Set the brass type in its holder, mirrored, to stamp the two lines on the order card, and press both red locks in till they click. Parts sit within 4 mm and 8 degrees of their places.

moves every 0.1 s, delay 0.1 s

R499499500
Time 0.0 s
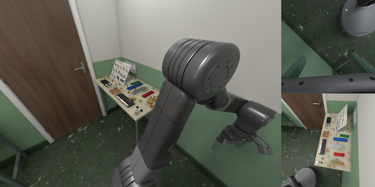C534 R603627313500600500400500493110e526520298

B501501499
B503505497
B506510493
B509514489
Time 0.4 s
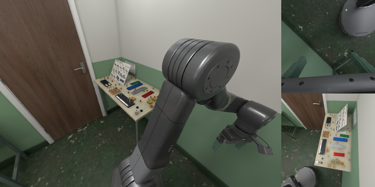C534 R603627313500600500400500493110e525519299

B512519486
B515523483
B518528480
B521532476
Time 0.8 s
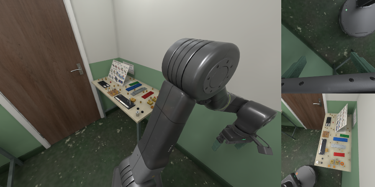C534 R603627313500600500400500493110e525519298

B523535473
B526539470
B528542468
B531546466
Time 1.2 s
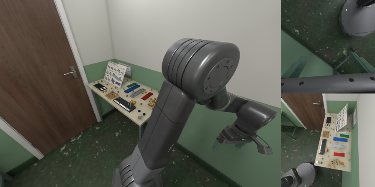C534 R603627313500600500400500493110e526519298

B533549463
R499500501 B535552461
B536554459
B538555458
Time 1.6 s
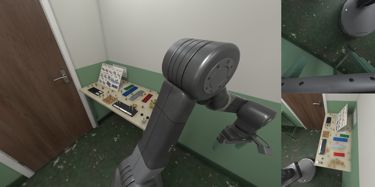C534 R603627313500600500400500493110e526520299

B539557456
B540559455
B541560455
B542561454
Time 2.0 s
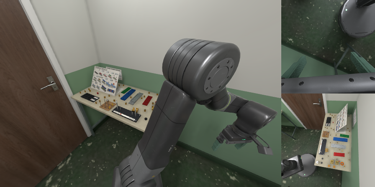C534 R603627313500600500400500493110e526520299

B542561453
B542561453
B542561454
B541560454
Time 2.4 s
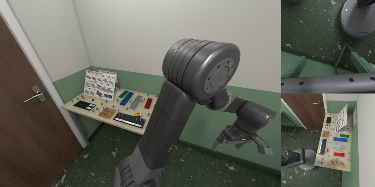C534 R603627313500600500400500493110e526520299

B540559455
B539558456
B538556458
B537554459
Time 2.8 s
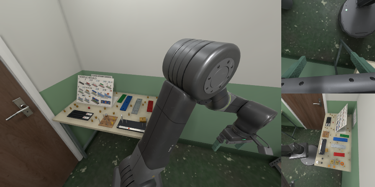C534 R603627313500600500400500493110e526520299

B536552460
B534550462
B531547465
B529543467
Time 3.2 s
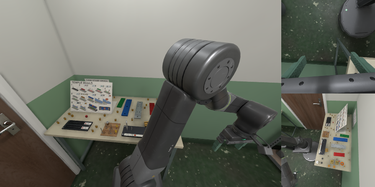C534 R603627313500600500400500493110e526520298

B526540470
B524537473
B521533476
B519528478
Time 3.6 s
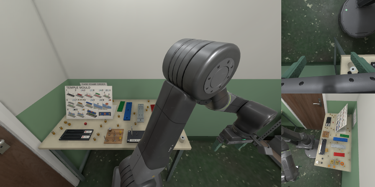C534 R603627313500600500400500493110e526520298

B516524481
B513520485
B510516489
B507511492
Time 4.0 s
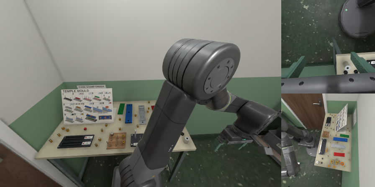C534 R603627313500600500400500493110e526520298

B504506495
hold
hold
hold
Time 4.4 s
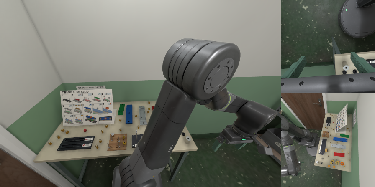C534 R603627313500600500400500493110e526520298

hold
R490498507501506501460
R481498515501513503460
R471497524502521505460
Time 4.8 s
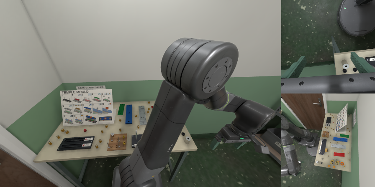C534 R600627317498600501400498502105e524519299

R463496530502527506460
R459495534502530507460
R457495535502532509460
R457495536501532510460
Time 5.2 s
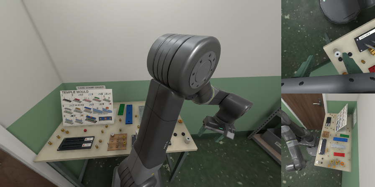C534 R583625330489599507411487545060e516517299

R457495536500532510468
R457495536499532510500
R457494536499531511500
R457494536498531512500
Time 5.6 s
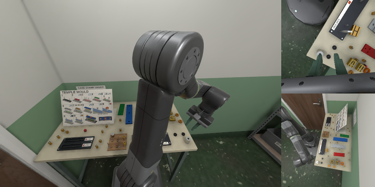C534 R565623346479597513444478580028e510516299

R457495536497531512500
R457495536497531513500
R457494536496530513500
R457494536495530514500
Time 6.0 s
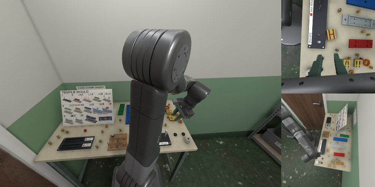C534 R547621362469593519490477597028e506515299

R457495536494530514500
R458494536493529514500
R458494536493529515500
R458494536492529516500
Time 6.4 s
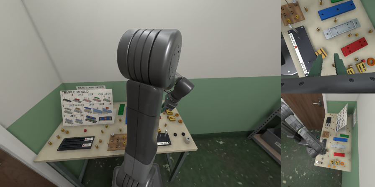C534 R529619377460588525536490593028e503516301

R458494536491528516500
R458494536491527516500
R458494536490527516500
R458494536489526517500
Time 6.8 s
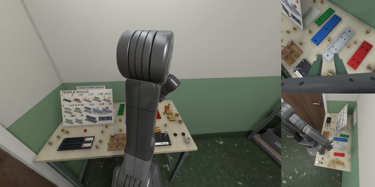C534 R510616393452582530570515570028e502516306

R458494536489526518500
R459494536488526518500
R458494536488525518500
R458495536487524519500
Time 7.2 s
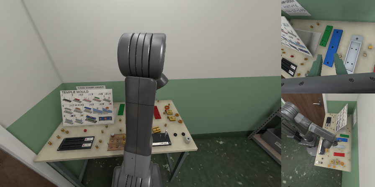C534 R492614408444574536582546534028e500518313

R459497535486523519500
R462501533487521518500
R467505528488518516500
R478508519491513512500
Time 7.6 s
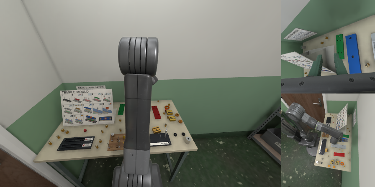C534 R476615422437567540572569498028e498521323

R489509511495509508500
R496506504498505504500
hold
hold
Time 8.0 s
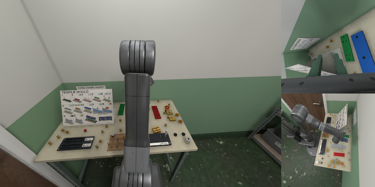C534 R473617425436564542566574488028e497522326

hold
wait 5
R509506500499498495500
R519514501498496490500
R526520502497494486500
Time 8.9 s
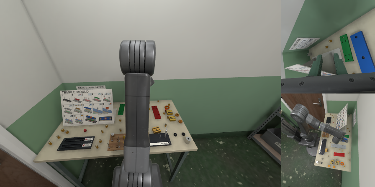C534 R476619425438568540570571489028e498523328

R530523502497493484500
R532524503497493483500
R532524503496492483500
R532524502496492483500
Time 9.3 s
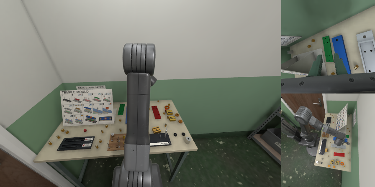C534 R489630427452582531585552494028e499527336

R532524502495492484500
R532523502495491484500
R532524502494491484500
R531525502494491484500
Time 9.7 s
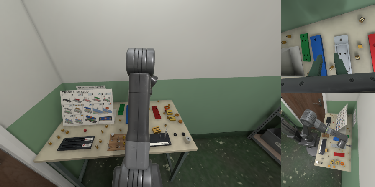C534 R503640428470594519595530503028e500532344

R530525502494491485500
R529526502493491485500
R526526501493491486500
R518523501494492489500
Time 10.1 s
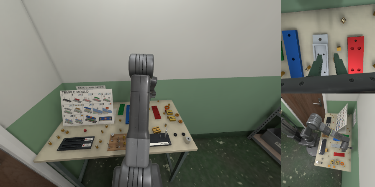C534 R516652429490599506599509515028e500540355

R511517500496495492500
R504509499498497495500
R501503498
hold
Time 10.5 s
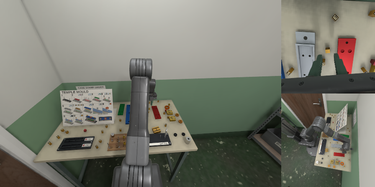C534 R520658429500600500598500522028e500543358

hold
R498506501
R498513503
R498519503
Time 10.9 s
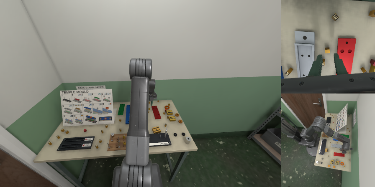C534 R520660430500600500598500522028e499545360

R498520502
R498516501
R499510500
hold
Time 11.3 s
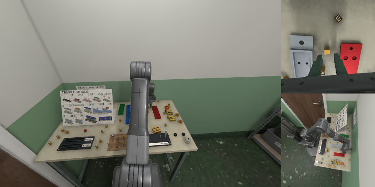C534 R519668431500600500598500522028e499549364

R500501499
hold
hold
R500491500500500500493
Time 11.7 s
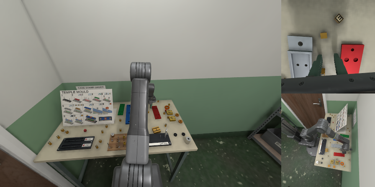C534 R519669431500600500598500522028e499549364

R500483500501500501500
R499478502507500502500
R498477505512499503500
R497478510515499503500
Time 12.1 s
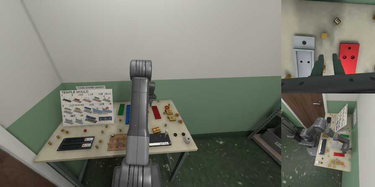C534 R519661432497600509598501522021e500543358

R496482515516499503500
R494492520516500504500
R493501522516500504500
R495506519513500503500
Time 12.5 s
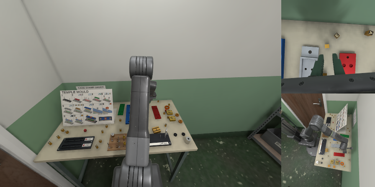C534 R517657441492594532597501523021e500540355

R497506513510500502500
R498504506506500501500
R499501501
hold
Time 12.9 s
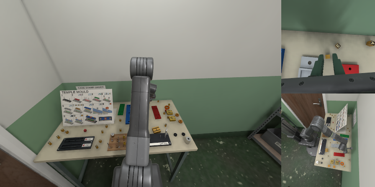C534 R516659444490591541597500523021e501541356

hold
R498505502
R497511504501499500500
R497515505
R498515504
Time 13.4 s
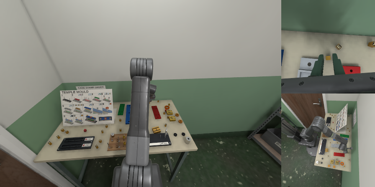C534 R515662446490590541597500524021e501544359

R498512502
R499508500
R499504500
hold
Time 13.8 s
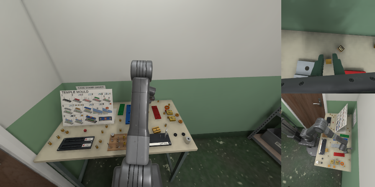C534 R515668447490590541597500524021e500547362

hold
hold
R500499499500500500479
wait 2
R500499499
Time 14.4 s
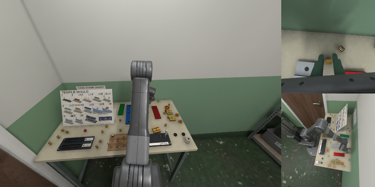C534 R515668447490590541597500524014e500547362

hold
hold
R499493499
R499483498500499500500
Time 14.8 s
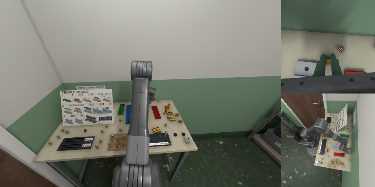C534 R514667447490590542597500524013e500546361

R493472493499495499500
R483465485498491498500
R472469477497488498500
R463482469497486498500
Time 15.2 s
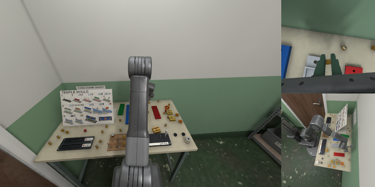C534 R508654441487592538594499535013e497538352

R458493466497486499500
R456498464497486499500
R455499464498486499500
R456499464498486499500
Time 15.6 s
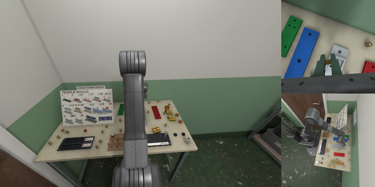C534 R489652426482593531584498554013e490531343

R456500464498486499500
R456500464498485500500
R456499464498485500500
R457499463498486500500
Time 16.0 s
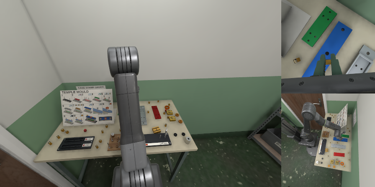C534 R470652411477594524570499571013e483527335

R457499464499486501500
R457499464499486501500
R456499464499486501500
R456500464499486501500
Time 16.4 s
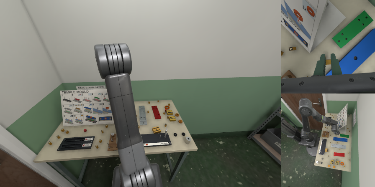C534 R451652396472594518554500584013e476525327

R457499464499486502500
R457499464499486502500
R457499464500486502500
R457499464500485502500
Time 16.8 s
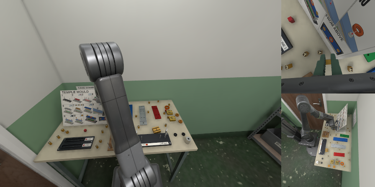C534 R432652380468594511535501594013e470523320

R457499464500485503500
R456499464500486503500
R456499464500486503500
R456499465501486504500
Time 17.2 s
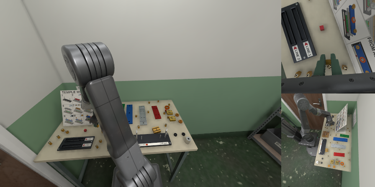C534 R413652365463593504513502599013e464523315

R459501467501487504500
R462504469500488503500
R471507476500490503500
R483511486500494502500
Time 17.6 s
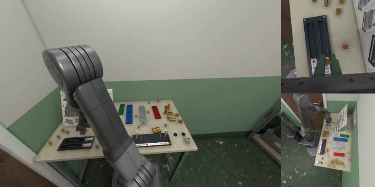C534 R397654352459591498496501600013e457525312

R493509494500497502500
hold
R501500500
hold
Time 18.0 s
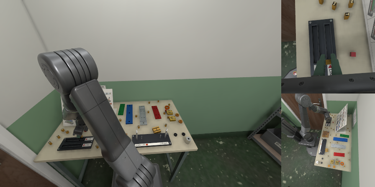C534 R395657350458591496493501600013e454526313

R501500500
R501503501
R499508502
R499511502501500500500
R500511501
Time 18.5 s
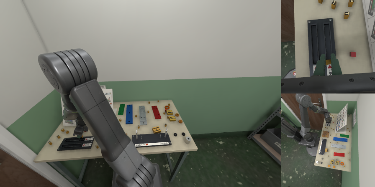C534 R394660351458591497493501600013e452528314

R501509500
R501507500
R502506499
R503506499
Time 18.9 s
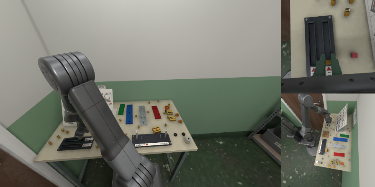C534 R394664351458591497493500600013e449530316

R503505500
R502502500
hold
hold
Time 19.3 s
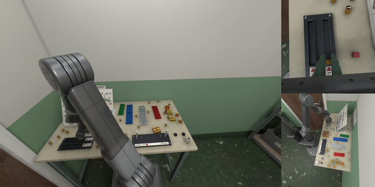C534 R395665351458590497493500600013e449530317

R502500500500500500516
hold
hold
R501500500
hold
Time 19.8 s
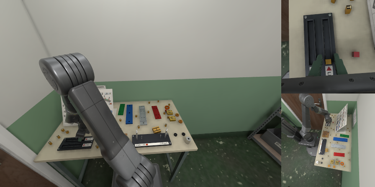C534 R395665351457590497493500600029e449530317

hold
R502494500500501500500
R503486501
R509480505499504497500
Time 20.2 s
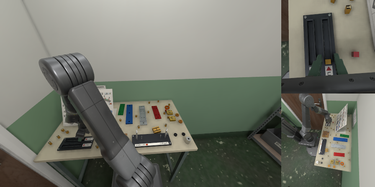C534 R395664351458591497494500600029e451529316

R518479513497508492500
R526484519496511490500
R532491523496513489500
R534497524497513489500
